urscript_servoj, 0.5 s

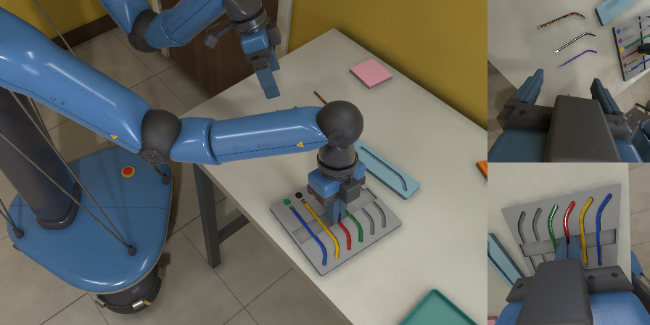R joints 7 42 70 -9 -104 46, 681 -323 23, 11 -17 -98, -83 -56 0, 5. L joints -28 30 108 0 -113 29, 560 -44 110, 36 -20 -91, -4 -98 20, 94. Torso joints 536. Camera 514 -757 784, -1 59 -81, 100 2 0
servoj([0.1199, 0.7402, 1.2167, -0.1617, -1.8200, 0.8110]) # right
rq_move(242) # right
servoj([-0.4953, 0.5231, 1.8807, 0.0025, -1.9808, 0.4979]) # left
rq_move(0) # left
set_torso([0.536])

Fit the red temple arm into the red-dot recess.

servoj([0.1202, 0.7381, 1.2072, -0.1608, -1.8079, 0.8128]) # right
rq_move(201) # right
servoj([-0.4951, 0.5233, 1.8799, 0.0030, -1.9804, 0.4981]) # left
